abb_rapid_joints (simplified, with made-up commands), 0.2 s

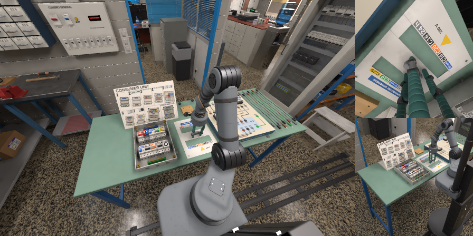R joints 47 -43 29 128 -6 27 79, 461 -137 20, 0 0 -100, -100 1 0, 51. Torso joints 763. Base. Camera 16 145 736, 65 -21 -73, -30 -95 0
MoveAbsJ [47.4,-43.1,28.7,127.7,-6.3,27.1,79.0], v10, fine, tool0;
g_MoveTo 50.5;
Set_torso [762.7];
Set_base [0.0,0.0,0.0];

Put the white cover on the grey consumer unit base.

g_MoveTo 11.5;
Set_base [0.0,0.2,0.0];
